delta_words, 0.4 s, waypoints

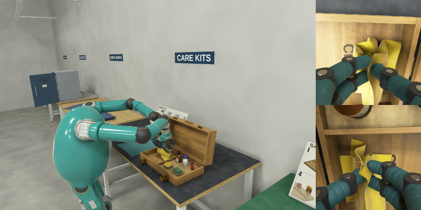R 45 687 1413, 11 99 11, -82 15 -56, 0, tips 0 -11 145, 12 6 146, -12 4 147. L -14 685 1494, 15 99 4, 83 -15 54, 0, tips 0 12 146, 12 -5 146, -12 -4 148. Base. Camera 775, -1 24 97, 100 4 0

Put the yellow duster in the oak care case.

R left 34 down 36 near 23 tipaway 2 tipright 3t500511496i500493497m500490496 L left 36 down 36 near 22 tipaway 2 tipright 3t500487494i500507497m500511495 B500500500
